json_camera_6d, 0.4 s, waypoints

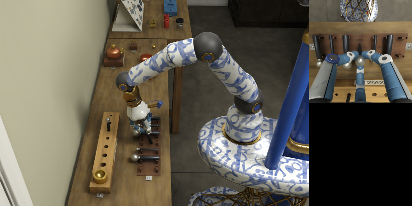R -33 109 1400, 28 74 61, -50 66 -57, 8, tips 0 -13 145, 10 5 145, -11 6 144. Base. Camera 1060, 1 -77 -63
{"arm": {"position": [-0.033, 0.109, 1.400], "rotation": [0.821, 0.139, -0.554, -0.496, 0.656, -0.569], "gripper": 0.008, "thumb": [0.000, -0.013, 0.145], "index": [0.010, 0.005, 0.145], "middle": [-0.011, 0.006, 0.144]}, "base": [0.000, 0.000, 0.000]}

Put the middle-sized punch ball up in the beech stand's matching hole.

{"arm": {"position": [-0.043, 0.074, 1.372], "rotation": [0.847, 0.210, -0.489, -0.503, 0.615, -0.608], "gripper": 0.000, "thumb": [0.000, -0.009, 0.143], "index": [0.004, 0.002, 0.142], "middle": [-0.005, 0.002, 0.141]}, "base": [0.000, 0.000, 0.000]}
